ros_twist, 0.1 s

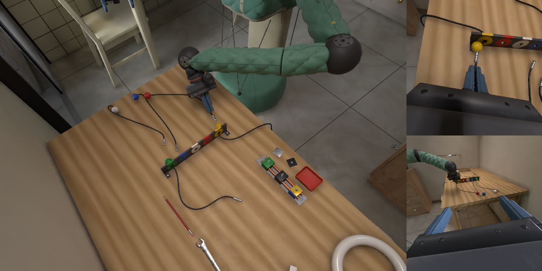R 681 -247 948, 35 92 -15, 93 -32 18, 110. L 716 395 800, 16 62 -77, 97 -25 -1, 3. Camera 1080 892 1642, -27 -43 -86, -74 66 -10

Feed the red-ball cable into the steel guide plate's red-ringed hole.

right_twist: {linear: {x: 0.000, y: 0.000, z: 0.000}, angular: {x: 0.00, y: 0.00, z: 0.00}}
right_gripper: {position: 0.110}
left_twist: {linear: {x: 0.211, y: 0.003, z: -0.007}, angular: {x: -0.03, y: -0.02, z: 0.28}}
left_gripper: {position: 0.000}
